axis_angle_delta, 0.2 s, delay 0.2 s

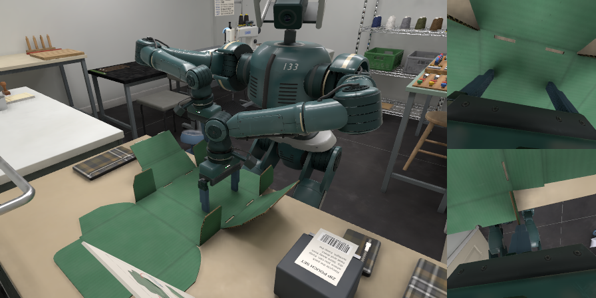R 305 -120 83, -12 1 -99, 0 -100 -1, 0. L 450 61 15, 0 -1 -100, 100 -1 0, 109. Base. Camera 930 487 501, -67 -58 -47, -65 76 -1

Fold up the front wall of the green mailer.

right position: 2.2 0.0 1.2
left position: -0.1 0.1 -0.8; gripper: 11.0
base: 0.0 0.0 0.0
